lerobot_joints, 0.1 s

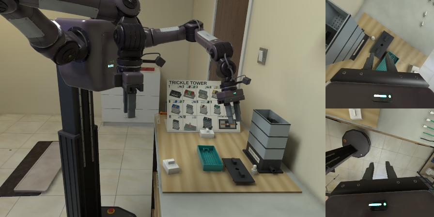R joints 149 56 -133 126 -81 30 100, 383 -259 336, -1 0 -100, 77 -64 0, 34. L joints 106 39 -115 91 -53 2 114, 616 152 223, 35 -20 -92, -50 -87 0, 33. Torso joints 853. Base. Camera 765 -803 584, -42 84 -34, 88 46 5
{"right_j1.pos": 149.4, "right_j2.pos": 55.7, "right_j3.pos": -132.7, "right_j4.pos": 126.2, "right_j5.pos": -80.9, "right_j6.pos": 29.7, "right_j7.pos": 100.3, "right_grip.pos": 31, "left_j1.pos": 105.6, "left_j2.pos": 38.8, "left_j3.pos": -114.5, "left_j4.pos": 90.7, "left_j5.pos": -53.1, "left_j6.pos": 2.4, "left_j7.pos": 114.0, "left_grip.pos": 30, "t1.pos": 852.9, "forward.pos": 0.0, "left.pos": 0.0, "turn_left.pos": 0.0}

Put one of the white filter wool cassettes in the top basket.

{"right_j1.pos": 149.4, "right_j2.pos": 55.8, "right_j3.pos": -132.7, "right_j4.pos": 126.2, "right_j5.pos": -80.9, "right_j6.pos": 29.6, "right_j7.pos": 100.3, "right_grip.pos": 31, "left_j1.pos": 105.3, "left_j2.pos": 39.7, "left_j3.pos": -116.8, "left_j4.pos": 94.5, "left_j5.pos": -48.2, "left_j6.pos": 6.0, "left_j7.pos": 102.0, "left_grip.pos": 30, "t1.pos": 853.4, "forward.pos": -0.1, "left.pos": 0.2, "turn_left.pos": 0.0}
